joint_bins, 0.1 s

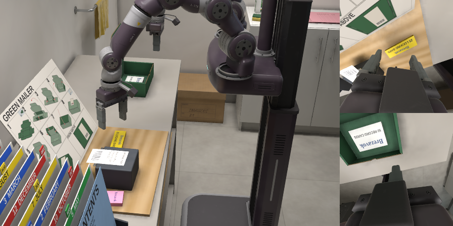R joints 11 12 29 112 0 26 -7, 375 -246 150, 1 0 -100, -8 -100 0, 0. L joints 21 35 25 85 0 35 -60, 466 342 105, 0 0 -100, -64 -77 0, 80. Torso joints 764. Base. Camera 193 1691 881, 5 -88 -48, -100 -7 2

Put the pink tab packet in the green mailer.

129 128 128 128 128 128 127 0 128 127 128 129 128 128 128 216 128 129 142 128
